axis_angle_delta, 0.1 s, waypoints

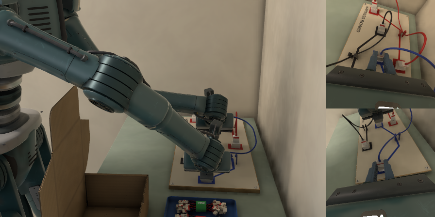R 507 48 838, 1 83 -56, 100 -1 0, 19. L 529 306 836, 0 75 -66, 100 0 -1, 19. Base. Camera 486 -974 1335, -9 95 -31, 100 9 0

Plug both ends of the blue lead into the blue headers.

right position: 0.1 0.1 -0.4; rotation: 0.45 0.35 -0.83 0.6; gripper: 0.0
left position: 0.0 0.0 -0.6; rotation: -0.93 0.16 0.34 0.6; gripper: 0.0
base: 0.0 0.0 0.0
